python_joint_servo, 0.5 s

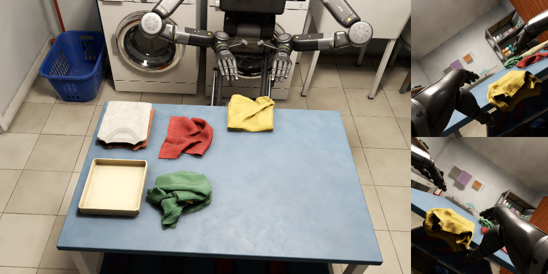R joints 58 40 -111 129 -46 -85 106, 402 -60 64, 73 21 -65, 65 11 76, 96, tips 15 -12 123, 21 104 125, 4 106 125, -13 107 122, -28 105 102. L joints 56 45 -112 132 -49 -89 107, 393 104 66, 75 -15 -64, -64 5 -76, 96, tips 16 13 123, 21 -106 124, 4 -106 125, -12 -107 121, -27 -101 104. Torso joints 290. Base. Camera 1640 -75 1034, -68 -5 -73, -9 100 2
right.servo_j([1.004, 0.694, -1.933, 2.248, -0.809, -1.491, 1.842])
right.gripper.move(0.096)
right.move_thumb(0.015, -0.012, 0.123)
right.move_index(0.021, 0.104, 0.125)
right.move_middle(0.004, 0.106, 0.125)
right.move_ring(-0.013, 0.107, 0.122)
right.move_little(-0.028, 0.105, 0.102)
left.servo_j([0.982, 0.788, -1.958, 2.300, -0.863, -1.560, 1.867])
left.gripper.move(0.096)
left.move_thumb(0.016, 0.013, 0.123)
left.move_index(0.021, -0.106, 0.124)
left.move_middle(0.004, -0.106, 0.125)
left.move_ring(-0.012, -0.107, 0.121)
left.move_little(-0.027, -0.101, 0.104)
torso.move(0.290)
base.move(0.000, 0.000, 0.000)

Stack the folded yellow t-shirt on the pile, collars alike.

right.servo_j([0.877, 0.627, -2.038, 1.942, -1.224, -1.521, 2.073])
right.move_thumb(0.015, -0.011, 0.123)
right.move_index(0.021, 0.106, 0.124)
left.servo_j([0.837, 0.654, -2.030, 1.974, -1.217, -1.626, 2.030])
left.move_ring(-0.012, -0.107, 0.122)
left.move_little(-0.028, -0.103, 0.102)
torso.move(0.291)
